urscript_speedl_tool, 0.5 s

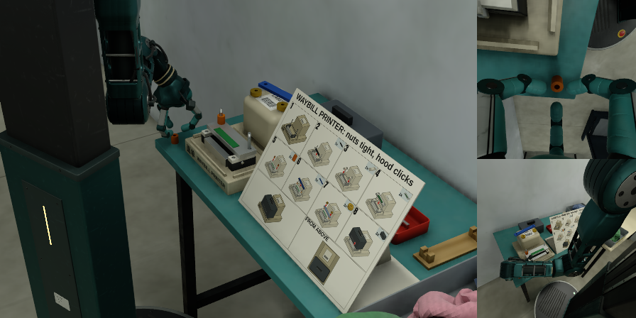R -167 960 1580, 1 100 0, -100 1 -9, 32, tips 0 -25 137, 21 12 136, -21 12 137. Base. Camera 994, 0 55 83, 100 0 0

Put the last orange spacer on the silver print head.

speedl(in_tool([-0.001, 0.001, 0.018, 0.00, 0.01, -0.01]), a=5)
rq_move(200)
set_thumb([0.000, 0.000, 0.000])
set_index([0.000, 0.000, 0.000])
set_middle([0.000, 0.000, 0.000])
set_base([0.000, 0.000, 0.000])
